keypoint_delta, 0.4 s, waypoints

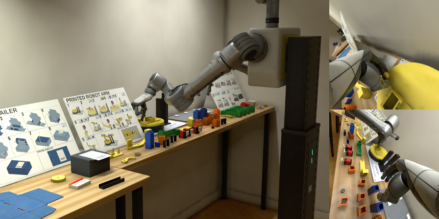R 229 413 2551, 0 100 0, -97 0 -22, 43, tips 14 21 134, 26 80 135, 7 80 135, -11 43 71. L -145 517 2327, 0 100 0, 86 0 50, 22, tips 15 -32 134, 25 -71 135, 7 -69 135, -11 -43 71. Base. Camera 604, 0 20 98, 100 0 0

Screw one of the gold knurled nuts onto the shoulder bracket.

R500500499504500502495499499t500500500i500500500m500501500r500500500 L499500498487500473516500529t501483495i499508498m500509497r500500495 B500500500
